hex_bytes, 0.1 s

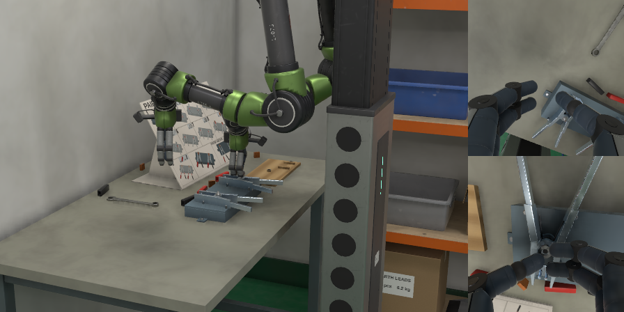R 18 678 2140, 2 100 10, -22 10 -97, 2, tips 0 -10 130, 12 12 131, -12 7 130. L -181 561 1916, 0 100 0, 0 0 100, 22, tips 0 21 146, 12 -19 147, -12 -19 146. Base. Camera 1549, 0 28 96, 100 0 0

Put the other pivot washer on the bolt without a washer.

7FD80180E800800800FEC800800800800800800800800800800800800800800800D2C800800800800800800800800800800800800
